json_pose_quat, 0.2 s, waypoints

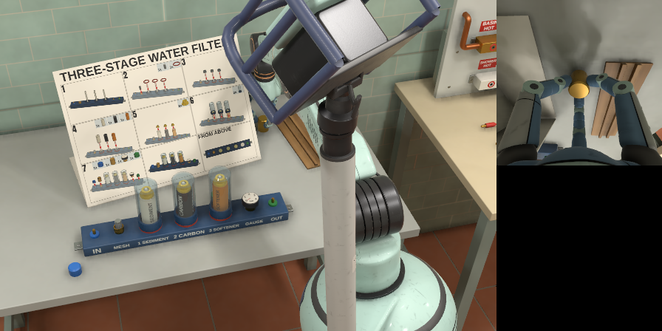R 490 -467 37, 0 0 -100, -91 -42 0, 28, tips 0 -22 146, 18 11 146, -20 11 146. Base. Camera -335 944 1266, 40 -64 -65, -85 -53 1
{"arm": {"position": [0.490, -0.467, 0.037], "rotation": [0.001, -0.844, 0.537, 0.001], "gripper": 0.028, "thumb": [0.000, -0.022, 0.146], "index": [0.018, 0.011, 0.146], "middle": [-0.020, 0.011, 0.146]}, "base": [0.000, 0.000, 0.000]}

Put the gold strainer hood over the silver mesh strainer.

{"arm": {"position": [0.487, -0.467, 0.047], "gripper": 0.013, "thumb": [0.000, -0.014, 0.143], "index": [0.009, 0.005, 0.142], "middle": [-0.009, 0.005, 0.142]}}
